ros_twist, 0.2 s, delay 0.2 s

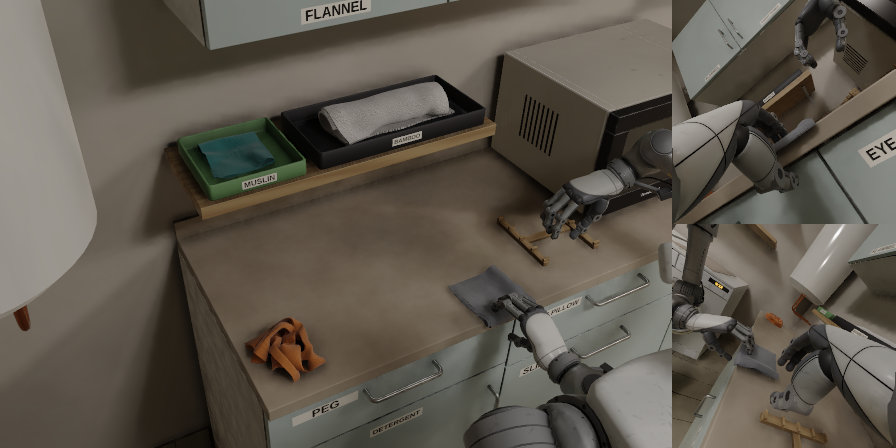R 661 -170 114, -2 37 -93, -6 93 37, 42, tips 14 22 134, 25 80 136, 6 80 135, -12 80 132. L 562 -24 -13, 81 25 -53, -51 -15 -85, 54, tips 13 -16 134, 25 -86 135, 7 -86 135, -12 -87 131. Base. Camera -330 543 996, 78 -18 -61, -23 -97 -1

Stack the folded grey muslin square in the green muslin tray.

right_twist: {linear: {x: 0.000, y: 0.000, z: 0.000}, angular: {x: 0.00, y: 0.00, z: 0.00}}
right_gripper: {position: 0.042}
right_thumb: {thumb_x: 0.000, thumb_y: 0.000, thumb_z: 0.000}
right_index: {index_x: 0.000, index_y: 0.000, index_z: 0.000}
right_middle: {middle_x: 0.000, middle_y: 0.000, middle_z: 0.000}
right_ring: {ring_x: 0.000, ring_y: 0.000, ring_z: 0.000}
left_twist: {linear: {x: 0.000, y: 0.000, z: 0.000}, angular: {x: 0.00, y: 0.00, z: 0.00}}
left_gripper: {position: 0.055}
left_thumb: {thumb_x: 0.000, thumb_y: 0.000, thumb_z: 0.000}
left_index: {index_x: 0.000, index_y: 0.000, index_z: 0.000}
left_middle: {middle_x: 0.000, middle_y: 0.000, middle_z: 0.000}
left_ring: {ring_x: 0.000, ring_y: 0.000, ring_z: 0.000}
cmd_vel: {linear: {x: 0.000, y: 0.000}, angular: {z: 0.00}}
